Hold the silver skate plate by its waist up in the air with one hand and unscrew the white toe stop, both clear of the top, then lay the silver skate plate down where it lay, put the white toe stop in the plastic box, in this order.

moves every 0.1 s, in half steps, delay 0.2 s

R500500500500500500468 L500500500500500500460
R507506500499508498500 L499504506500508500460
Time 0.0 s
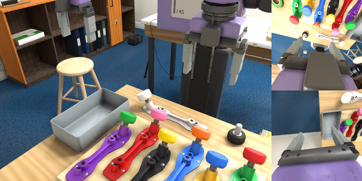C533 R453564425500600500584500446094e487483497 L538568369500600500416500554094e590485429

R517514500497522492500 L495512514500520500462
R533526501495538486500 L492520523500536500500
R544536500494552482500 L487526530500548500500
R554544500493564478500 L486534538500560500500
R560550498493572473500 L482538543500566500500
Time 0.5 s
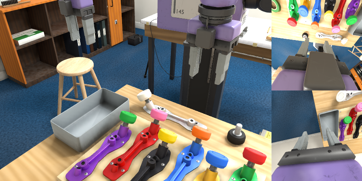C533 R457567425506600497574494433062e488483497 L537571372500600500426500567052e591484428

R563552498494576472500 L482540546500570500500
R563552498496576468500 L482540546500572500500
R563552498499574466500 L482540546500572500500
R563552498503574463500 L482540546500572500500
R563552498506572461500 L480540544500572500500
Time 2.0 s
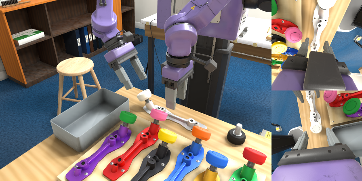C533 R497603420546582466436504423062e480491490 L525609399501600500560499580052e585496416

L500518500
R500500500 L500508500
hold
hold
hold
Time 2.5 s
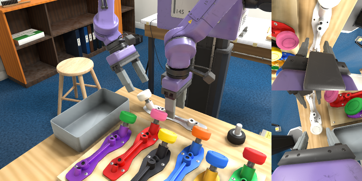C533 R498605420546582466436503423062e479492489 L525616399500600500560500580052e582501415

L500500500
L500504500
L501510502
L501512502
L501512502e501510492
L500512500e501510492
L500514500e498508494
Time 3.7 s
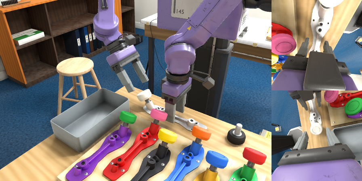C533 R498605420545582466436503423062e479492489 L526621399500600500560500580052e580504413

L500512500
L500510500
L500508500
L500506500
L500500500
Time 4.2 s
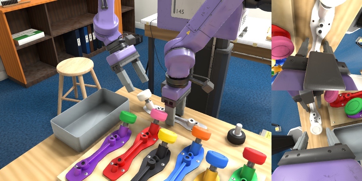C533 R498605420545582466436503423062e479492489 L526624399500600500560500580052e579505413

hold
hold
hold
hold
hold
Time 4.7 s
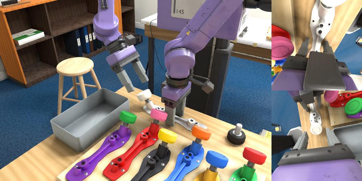C533 R498605420546582466436503423062e479492489 L526624399500600500560500580052e579505413

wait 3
R505508496 L500500500500498500460
R508516494 L500500500500498500460
R514524492 L500500500500500500462
R517528490
R519528489
R517526490
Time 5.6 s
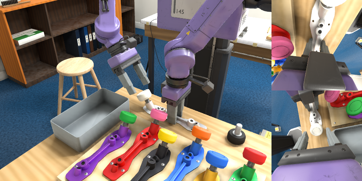C533 R499607419546582466436503423062e479494487 L526624399500600500560500580030e579505413

R511520492
R508516494
R505508496
R504504499
hold
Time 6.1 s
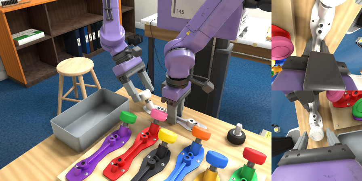C533 R503613417546582466436503423062e478499483 L526624399500600500560500580030e579505413

R500502500
hold
hold
hold
R500500500500500500481
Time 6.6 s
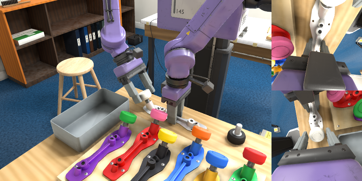C533 R503614416545582466436503423062e478499483 L526624399500600500560500580030e579505413

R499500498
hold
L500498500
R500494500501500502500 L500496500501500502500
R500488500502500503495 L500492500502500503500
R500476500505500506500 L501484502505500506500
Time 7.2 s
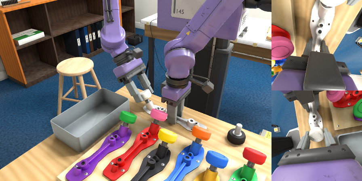C533 R503614416546582466436503423048e478499482 L526624399500600500560500580030e579505413

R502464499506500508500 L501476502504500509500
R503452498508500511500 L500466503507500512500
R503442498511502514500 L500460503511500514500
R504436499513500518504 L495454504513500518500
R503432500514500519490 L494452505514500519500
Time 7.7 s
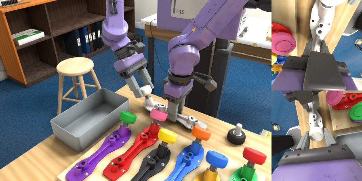C533 R503608416541586469436503423049e487494483 L525620399495600503559500580030e584503411

R500434500514500519496e569470523 L490454507515500521500
R498436501514500519500e546476526 L487454510515502521500
R497438502514500519495e535480524 L486458511517502520500
R495438504514500519500e534482522 L482458513517502520500
R495442504514498519500e529486519 L481462514516500518500
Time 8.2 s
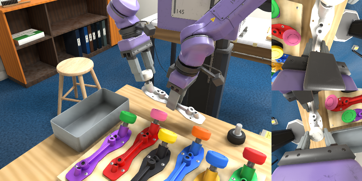C533 R503592416527594479435502424047e505485488 L524609401479597515559501581030e598503406

R495444504514498519500e520490517 L480464517514500519500
R495448506514498519500e515492514 L479466518514500519500
R492450509513498518500e510492513 L474468519514500519500
R489454508513500518500e504494509 L471470521514502519500
R487458510513500518500e500496507 L469474523514502519500
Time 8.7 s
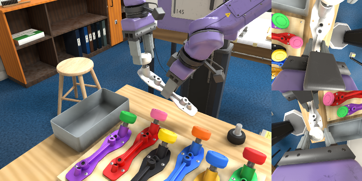C533 R502579417511599492435501424047e512482492 L519600404464590526559500581030e609506402

R487462510513498518500e501498504 L469476523516500518500
R487466510512498516500e502498503 L472480523515500517500
R490474510510498513500e501498502 L475484521511500514500
R492482509507500510500e497498500 L480488517508500511500
R494488505505500506500e491498502 L484492512506502508500
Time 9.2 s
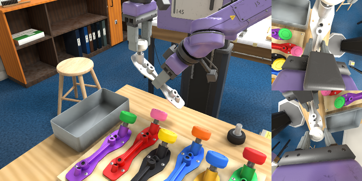C533 R499569419495600503435499424047e513481494 L512594409451579536559500581030e613512399

R495492504e488500501 L489494508
R498496501501498502500e491500502
L500498503501500502500
hold
hold
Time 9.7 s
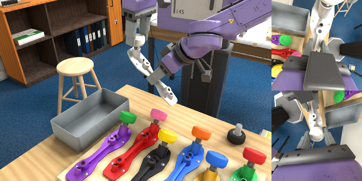C533 R497566420489599508435499424047e512481494 L509593412447575540560500580030e614515398

hold
R500500500498500497500
R502498499497492492500e468496507
R503498500501450492500e439496508
R501498502507402490500
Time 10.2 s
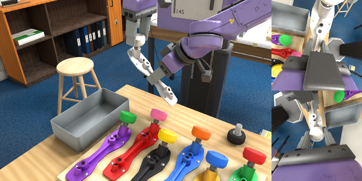C533 R497566420489599507435499424047e512481494 L509593412446574540559500581030e614515398

R501498502512372489500
R500498500512364489500e420514502
R502498499512364489500
R500498500512364489500e420524499
R501498502510364490500
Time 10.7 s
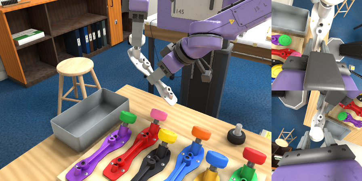C533 R497566420491599506503506400047e497481495 L509593412446574540560500580030e614515397

R501498502510366490500
R500498500511366492500
R502498499511364492500
R502500499510364490500e440544492
R500500500512364489500
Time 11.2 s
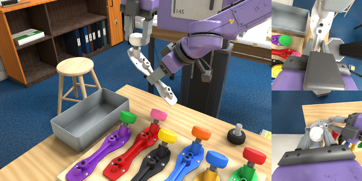C533 R497566420492599506591510460047e480487495 L509593412446574540559500580030e614515397

R500498500512366489500e444550489
R501498502510366490500
R503498500510366490500e454552489
R503500500510364490500
R502498499510364490500e465556486
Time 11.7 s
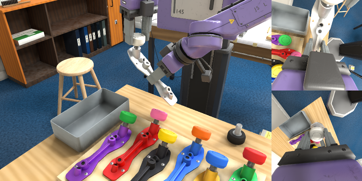C533 R497566420492599506576502565047e468498493 L509592412446574540559500580030e614515397

R500500500510364490500
R501498502510364490500e472556486
R501498502510366490500
R501498502510366490500e479556485
R502500499510364490500
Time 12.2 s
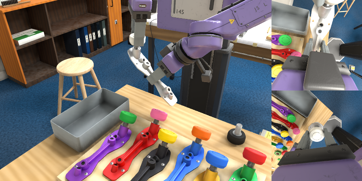C533 R497566420492599507475492596047e460510490 L509593412446574540559500580030e614515397

R502500499510364490500e485560483
R500498500510364490500
R501498502510366490500e490558487
R501498502510366490500
R503498500510364490500
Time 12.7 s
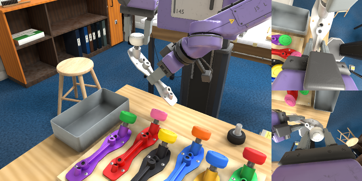C533 R497565420491599507402490519047e456523486 L509593412446574540559500580030e614515397

R502498499510372490500e500528493
R502498499507414492500
hold
R501498502500490497500
hold
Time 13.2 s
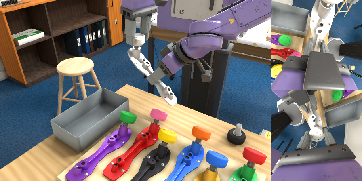C533 R497566420492599506432499427047e456532483 L509593412446574540559499581030e614515397

R501498502500500500500
hold
hold
R500498500497550502513
R500498500492600506500
R500498500489630508500e502446516
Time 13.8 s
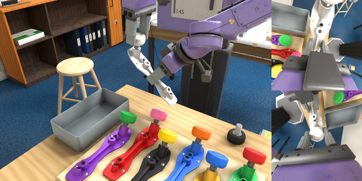C533 R497565420492599506435499424047e456532484 L509593412446574540560500580030e614515397

R501500502489634508500
R500500503489634508500e506450515
R498500501489636508500
R500500500489636508500e513448515
R501500502489636508500
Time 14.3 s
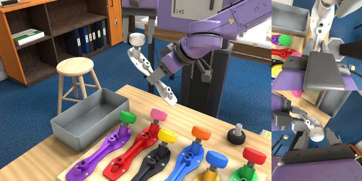C533 R497565420492599506401491509060e457521487 L509593412446574540560500580030e614515397

R501500502489634508500e520450513
R501500502489634508500
R500500500489634508500
R500500500489636508500e532448513
R500500500489636508500
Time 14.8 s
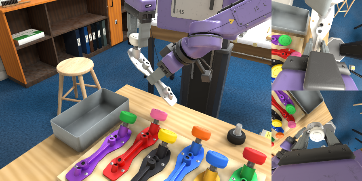C533 R497566420492599506466491594060e461508490 L509593412446574540560500580030e614515397

R498500501489636508500e537454510
R498498501489634508500
R501500502489634508500e546454508
R501500502489634508500
R501500502490636507500
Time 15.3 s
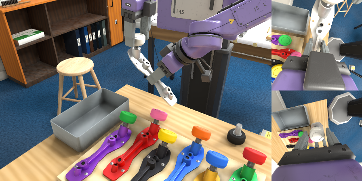C533 R497566420492600506570501572060e469496493 L509593412446574540560500580030e614515397

R500498500490636507500e562462506
R500498500489636508500
R500500500490634510500e565470504
R501500502490634510500
R500498500489634508500
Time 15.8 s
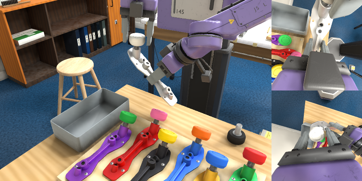C533 R497566420492600506594509469060e484486495 L509593412446574540560500580030e614515397

R500498500489636508500e571482502
R500498500489636508500
R498500501489634508500e542494499
R500500500490634510500e524498499
R501500502489626508500
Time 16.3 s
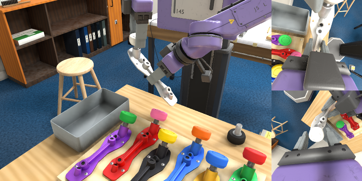C533 R497566420492599506512507401060e501481495 L509593412446574540560500580030e614515397

R500500500492586506500 L498498501
R501500502497540502500
hold
hold
hold
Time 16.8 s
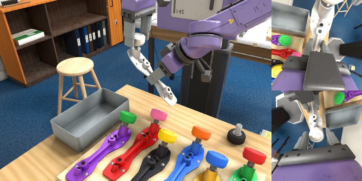C533 R497566420492599506435499424060e508480495 L509593412446574540560500580030e614515397

R500498500503450498483
R501498502508400494500e441502504
R501498502511368492500
R498500501511364492500
R498498501510364490500e421520501
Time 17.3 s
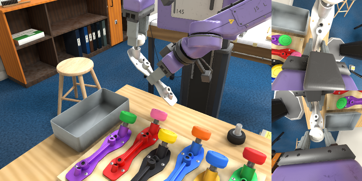C533 R497566420492599506460502409048e503480495 L509593412446574540560500580030e614515397

R500498500510366490495
R500496500512366489500
R500496500513366490500e428534493
R502498499510364490500
R502500499510364490500
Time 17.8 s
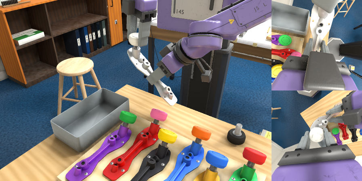C533 R497566421492599506565510424047e486485495 L509593412446574540559499581030e614515397

R500500500512364489500e440546492
R503498500512366489500
R503498500510366490500e447552489
R503498500510366490500
R503500500512364489500e456554488
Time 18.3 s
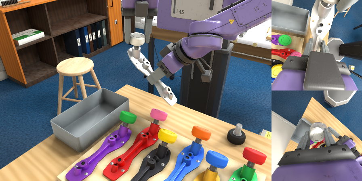C533 R497566421492599507596506526047e471494493 L509593412446574540559499581030e614515397

R503500500512364489500
R503500500512364489500e465556486
R503500500510366490500
R503500500510366490500e472558486
R501498502510364490500
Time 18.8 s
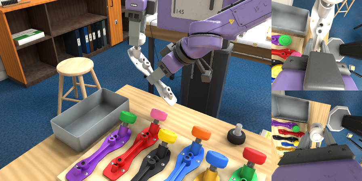C533 R497566420492599507519495598047e462506491 L509593412446574540560500580030e614515397

R501500502512364489500e481558484
R501500502512364489500
R503500500510364490500e488558484
R501498502510364490500
R501498502510364490500e496560481
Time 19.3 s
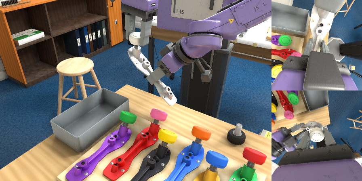C533 R497566420492599507420489560047e457519487 L509593412446574540560500580030e614515397

R500498500510366490500
R500498500510366490500e500532490
R500498500511374492500
R501498502506414495500
R501498502503460498500
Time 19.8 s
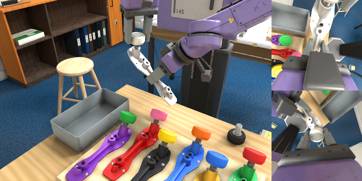C533 R497566420492599506411496454047e455532484 L509593412446575540559500580030e614515398

hold
hold
hold
R501498502495550504513
R501498502492598506500
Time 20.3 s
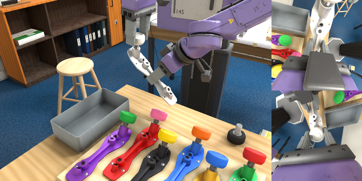C533 R497566420492599506435499424047e456534483 L509593412446574540559500580030e614515397

R501498502489630508500
R500498500489634508500
R500498500489636508500e507444517
R498500501489636508500
R500500503489636508500e514450512
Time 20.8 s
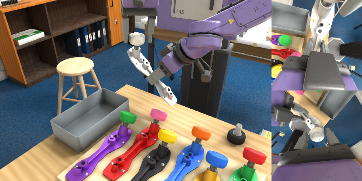C533 R497565420492599506400492498060e456523486 L509593412446574540560500580030e614515397

R501500502489634508500
R501498502489634508500
R500498500489634508500e525446514
R500498500489636508500
R500500500489636508500e530452513
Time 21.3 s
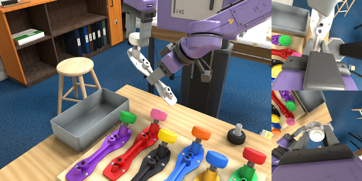C533 R497566421492599506456491589060e460510490 L509593412446574540560500580030e614515397

R501500502489636508500
R501500502490634510500e538452511
R501498502489634508500
R500498500489634508500
R498498501489636508500e552454509
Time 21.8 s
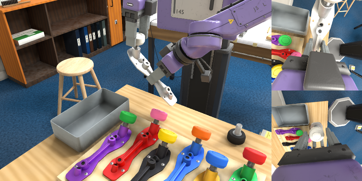C533 R497566421492599506561500579060e467498493 L509593412446574540560500580030e614515397

R498498501489636508500
R501500502489634508500
R501500502489634508500e564466505
R501498502489634508500
R500498500489636508500
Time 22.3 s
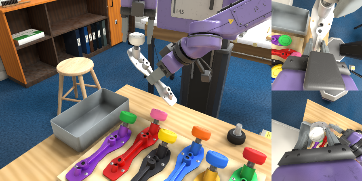C533 R497566421492599506597509480060e481487495 L509593412446574540560500580030e614515397

R500498500489636508500e573478501
R500500500489634508500
R500500500489634508500e566488498
R500498500489634508500e543492498
R500498500489636508500e527496500
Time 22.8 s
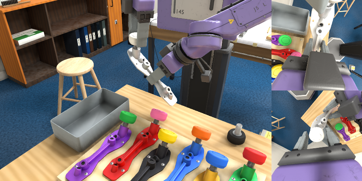C533 R497566421492599506524508403060e497481496 L509593412446574540560500580030e614515397

R498500501489626508500
R498500501492586506500
hold
hold
R501500502500500500500
